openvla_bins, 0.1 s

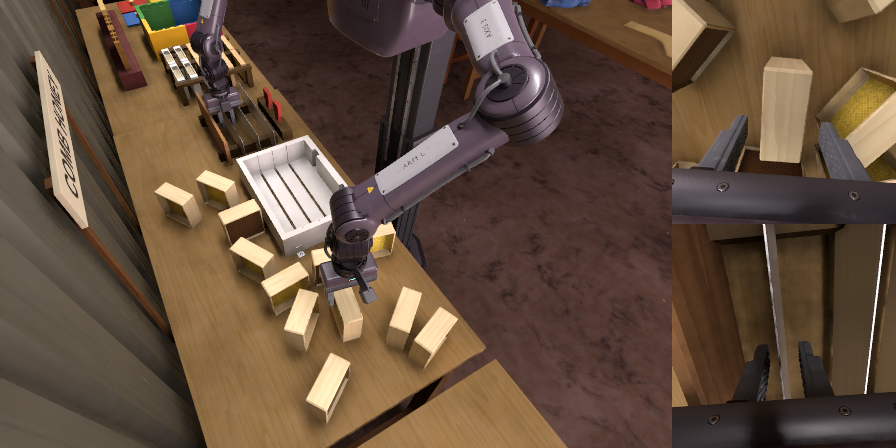R -383 -356 1377, 0 63 78, 88 -37 30, 26. L 24 158 862, -1 63 78, -95 23 -20, 65. Base. Camera 908, 1 -62 -78

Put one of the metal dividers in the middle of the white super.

128 128 128 128 128 128 1 128 128 128 128 128 128 152 128 128 128
